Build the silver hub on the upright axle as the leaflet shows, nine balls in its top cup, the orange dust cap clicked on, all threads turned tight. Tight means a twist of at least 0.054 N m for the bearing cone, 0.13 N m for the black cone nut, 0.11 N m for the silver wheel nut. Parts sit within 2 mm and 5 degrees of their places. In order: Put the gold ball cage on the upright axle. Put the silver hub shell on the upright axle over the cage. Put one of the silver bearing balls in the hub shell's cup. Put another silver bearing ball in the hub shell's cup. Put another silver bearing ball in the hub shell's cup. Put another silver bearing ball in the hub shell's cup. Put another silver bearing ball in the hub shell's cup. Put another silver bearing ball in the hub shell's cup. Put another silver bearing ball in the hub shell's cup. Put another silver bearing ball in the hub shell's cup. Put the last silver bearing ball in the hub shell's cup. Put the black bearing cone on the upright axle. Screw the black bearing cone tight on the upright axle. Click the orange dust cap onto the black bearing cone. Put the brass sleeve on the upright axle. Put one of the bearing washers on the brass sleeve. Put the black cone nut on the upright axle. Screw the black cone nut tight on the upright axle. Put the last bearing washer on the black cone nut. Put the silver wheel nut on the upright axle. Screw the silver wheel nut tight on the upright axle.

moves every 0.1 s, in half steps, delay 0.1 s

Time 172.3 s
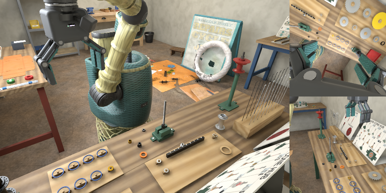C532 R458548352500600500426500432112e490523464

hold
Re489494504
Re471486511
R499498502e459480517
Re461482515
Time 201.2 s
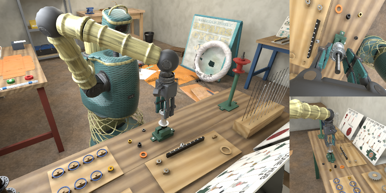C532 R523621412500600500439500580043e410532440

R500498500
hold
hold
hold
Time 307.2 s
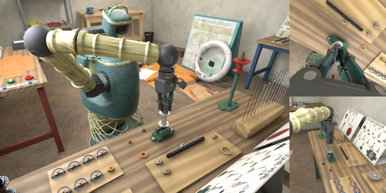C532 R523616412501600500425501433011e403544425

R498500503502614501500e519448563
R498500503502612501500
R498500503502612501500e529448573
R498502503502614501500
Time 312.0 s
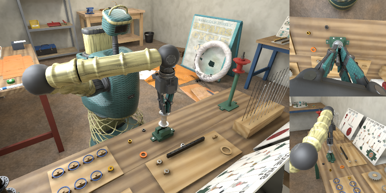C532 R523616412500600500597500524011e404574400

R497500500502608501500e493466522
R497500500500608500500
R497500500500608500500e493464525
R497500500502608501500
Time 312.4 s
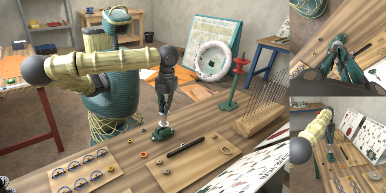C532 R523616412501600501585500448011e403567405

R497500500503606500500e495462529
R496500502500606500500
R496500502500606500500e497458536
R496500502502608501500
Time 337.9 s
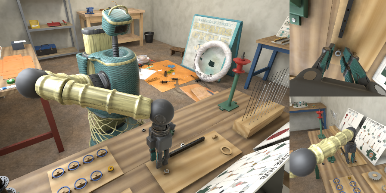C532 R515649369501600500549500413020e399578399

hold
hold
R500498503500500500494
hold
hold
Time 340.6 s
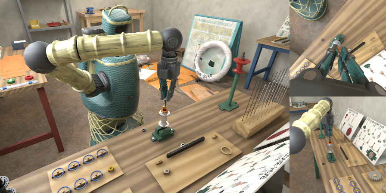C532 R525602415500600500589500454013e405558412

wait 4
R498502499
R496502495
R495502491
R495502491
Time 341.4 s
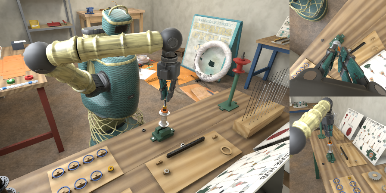C532 R525602414500600500589500454013e405558411

R493502492
R495502494
R498506496
R500510500
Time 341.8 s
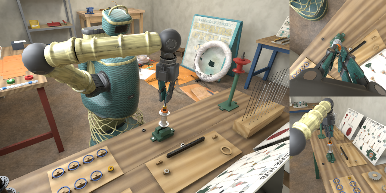C532 R524602412500600500589500454013e404559411

R500512500
R500510500
R500510500
R502512501
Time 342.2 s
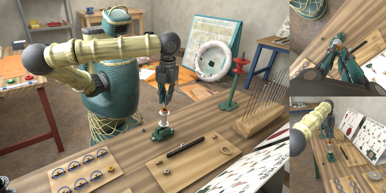C532 R524605412500600500589500454013e403560410

R502512501
R500510500
R500510500
R500512500
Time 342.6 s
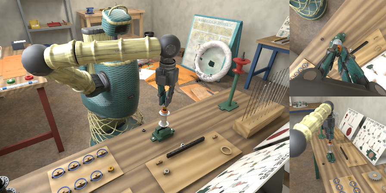C532 R524607412500600500589500454013e403560410

R502512501
R502512501
R500510500
R500510500
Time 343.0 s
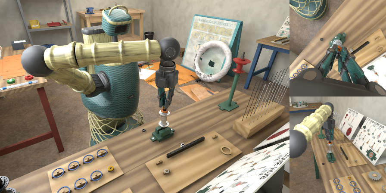C532 R524610412500600500589500454013e403561409

R500506500
hold
R502502501
hold
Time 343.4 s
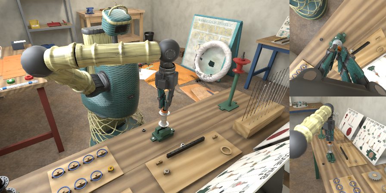C532 R523611412500600500589500454013e403561409

hold
R500502500502500501513
hold
R500502500500500500500
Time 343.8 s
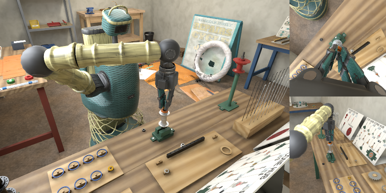C532 R524611412500600500589500454014e403561409

hold
R502494501
R502474501e502498501
R500448503e504490508
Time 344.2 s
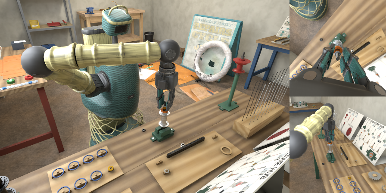C532 R524611412500600500589500454026e403561409

R499418502e506478518
R500398503500500500510e510468526
R500390503e513464528
R496388502500498500500e513466528
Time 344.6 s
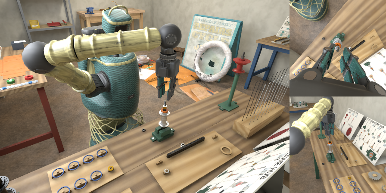C532 R524595412500600501589500454029e404557412

R474398510e498472526
R450412519e472478523
R424448527499498502500e441494515
R407488532e416510503
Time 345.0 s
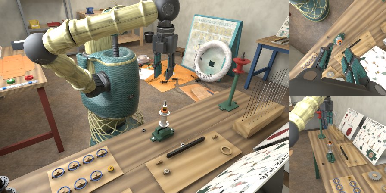C532 R518573414501600501589500454036e403551418

R415536528e415528492
R436574521e428540482
R469602511502498501500
R490610503
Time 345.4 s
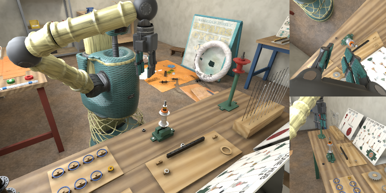C532 R501578420501600500589499455036e386556417

R500614500
R502614501e489542471
R501614498500498500500e491544470
R501612498e492540474
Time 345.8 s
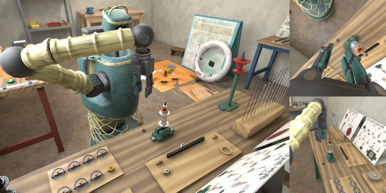C532 R500603420500600500590500456036e381564412

R502612501e494538475
R502610501e497538475
R501610498500498500500e498538476
R500604500
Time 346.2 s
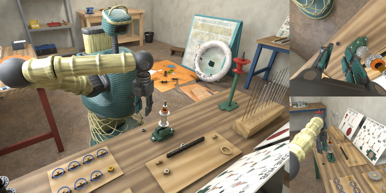C532 R500624420500600500590500457036e380573406

R500582500
R502554501
R502526501
R500508500
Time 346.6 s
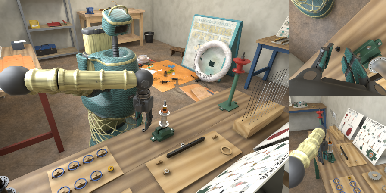C532 R500645420500600500591500458036e381578403

hold
hold
hold
R500518503
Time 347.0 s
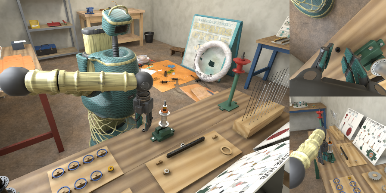C532 R500646420500600500591500458036e381578402

R500536503
R500536500e501518488
R500522500
R499510502
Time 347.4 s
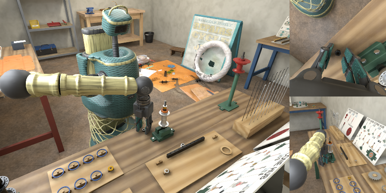C532 R500652420500600500591500458036e382580401

hold
R502502501
R502502501501498498472
hold
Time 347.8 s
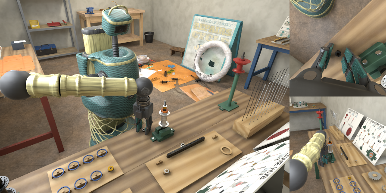C532 R500653420500600500591500458036e382581401

R500502500500500500500
hold
hold
R500502500500500500494
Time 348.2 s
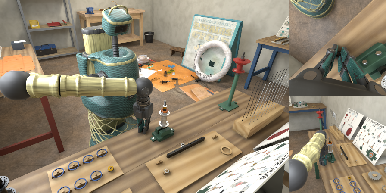C532 R500653420500600501591500458013e381581401

hold
hold
R500476500
R503446500500496500500
R508418499500468500500
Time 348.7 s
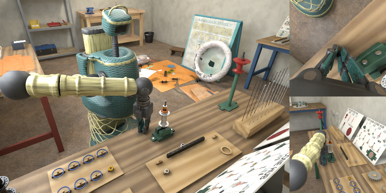C532 R500652420500600501591500458013e381581401

R515404497499436502500e512486504
R519398495499416502500e520488500
R521400496499408502500e524486501
R521400496499406502500e527486501
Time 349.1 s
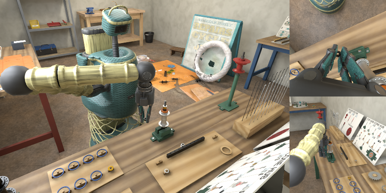C532 R502632419500600501600500497013e383577402

R522402494499406502500e533488500
R526408492499406502500e540488498
R535416491499406502500e548490494
R549436485499408502500e560494491
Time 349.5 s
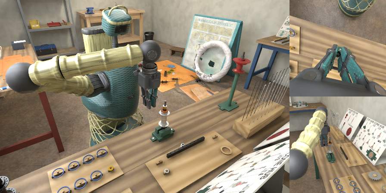C532 R507611418500600501578500562013e390574403

R560456481499412502500e569500490
R554478483500432500500
R540492488498454499500
R521498493498476499500
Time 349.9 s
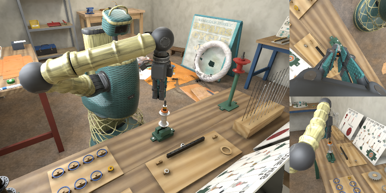C532 R518601414499600501529500596013e403574401

hold
hold
hold
hold
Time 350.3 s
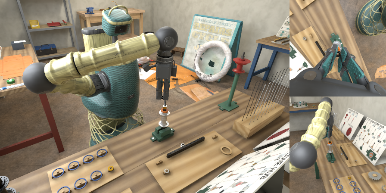C532 R520601414499600500519500598013e405574400

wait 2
R503500500
R508502499
R511502496
R511502496
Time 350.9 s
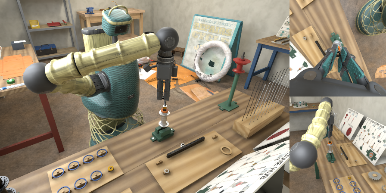C532 R522601413499600500519500598013e406574400

R511502496
R510504497
R506506499
R503510500
